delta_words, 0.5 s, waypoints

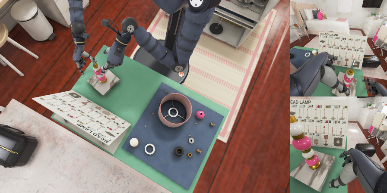R -334 1011 502, 44 82 -37, -64 0 -77, 59, tips 15 -4 125, 15 97 125, 6 43 75, -10 41 66, -22 39 59. L -198 821 430, -60 80 3, 5 0 100, 71, tips 15 12 123, 15 -104 124, 6 -43 74, -10 -40 66, -21 -39 60. Base. Camera 1081, 0 95 30, 100 0 0

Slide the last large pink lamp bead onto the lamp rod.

R right 0 close 1t500500500i500499500m500500500r500500500l500500500 L right 30 up 4 near 21 cw 7 tipright 1 close 18t500486501i500512501m500500499l500500500 B500500500
